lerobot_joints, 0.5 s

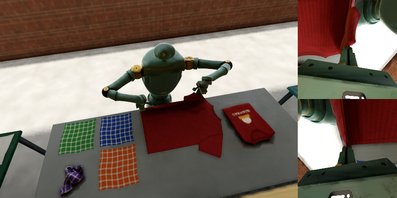R joints 93 65 -84 132 -122 119 -63, 346 -262 866, -26 -1 -97, 97 0 -26, 4. L joints 119 62 -93 128 159 -124 21, 359 253 963, -26 0 -96, -96 0 26, 4. Torso joints 219. Base. Camera 1104 -306 1955, -61 10 -78, 20 98 -4
{"right_j1.pos": 92.8, "right_j2.pos": 65.4, "right_j3.pos": -84.2, "right_j4.pos": 132.1, "right_j5.pos": -122.4, "right_j6.pos": 118.8, "right_j7.pos": -63.2, "right_grip.pos": 3, "left_j1.pos": 119.0, "left_j2.pos": 61.9, "left_j3.pos": -93.5, "left_j4.pos": 127.9, "left_j5.pos": 159.1, "left_j6.pos": -123.9, "left_j7.pos": 20.8, "left_grip.pos": 3, "t1.pos": 218.8, "forward.pos": 0.0, "left.pos": 0.0, "turn_left.pos": 0.0}

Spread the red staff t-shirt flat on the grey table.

{"right_j1.pos": 93.3, "right_j2.pos": 64.2, "right_j3.pos": -84.8, "right_j4.pos": 128.6, "right_j5.pos": -121.9, "right_j6.pos": 119.7, "right_j7.pos": -65.8, "right_grip.pos": 2, "left_j1.pos": 117.4, "left_j2.pos": 57.5, "left_j3.pos": -94.3, "left_j4.pos": 119.0, "left_j5.pos": 159.5, "left_j6.pos": -126.1, "left_j7.pos": 17.7, "left_grip.pos": 1, "t1.pos": 218.8, "forward.pos": 0.0, "left.pos": 0.0, "turn_left.pos": 0.0}
